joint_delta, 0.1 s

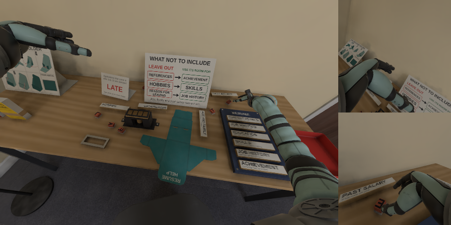R joints 23 52 6 73 50 -49 86, 603 -568 864, 63 32 -71, 46 -89 0, 30, tips 13 10 105, 13 69 105, 5 37 63. L joints 8 139 35 137 -134 46 -18, 440 118 1257, 54 -76 -37, -82 -57 -4, 81, tips 13 10 103, 18 -89 104, 3 -89 105. Torso joints 223. Base. Camera 153 -17 1343, 64 -15 -75, -19 -98 3

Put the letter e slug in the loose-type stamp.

R507483500490463504520501t500500500i500500500m500500499 L501499500501500501500500 B500500500
